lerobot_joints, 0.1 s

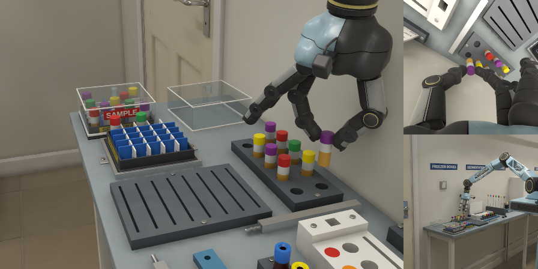R joints 33 61 44 84 -40 48 -104, 847 -54 110, 7 14 -99, -54 83 8, 15, tips 0 -20 176, 30 111 168, 0 18 178, -30 111 168. Torso joints 591. Camera 439 -536 370, 36 84 -41, 92 -39 1
{"j1.pos": 33.3, "j2.pos": 61.3, "j3.pos": 43.9, "j4.pos": 83.6, "j5.pos": -39.9, "j6.pos": 48.2, "j7.pos": -103.9, "grip.pos": 10, "thumb_x.pos": 0.0, "thumb_y.pos": -20.2, "thumb_z.pos": 175.6, "index_x.pos": 30.3, "index_y.pos": 110.6, "index_z.pos": 167.9, "middle_x.pos": 0.0, "middle_y.pos": 18.2, "middle_z.pos": 177.8, "ring_x.pos": -30.3, "ring_y.pos": 110.9, "ring_z.pos": 167.7, "t1.pos": 591.4}

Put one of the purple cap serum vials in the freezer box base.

{"j1.pos": 33.4, "j2.pos": 59.8, "j3.pos": 45.1, "j4.pos": 85.0, "j5.pos": -39.2, "j6.pos": 49.1, "j7.pos": -104.8, "grip.pos": 0, "thumb_x.pos": 0.0, "thumb_y.pos": -16.3, "thumb_z.pos": 174.2, "index_x.pos": 30.3, "index_y.pos": 103.6, "index_z.pos": 171.9, "middle_x.pos": 0.0, "middle_y.pos": 11.5, "middle_z.pos": 175.3, "ring_x.pos": -30.3, "ring_y.pos": 103.9, "ring_z.pos": 171.7, "t1.pos": 591.3}
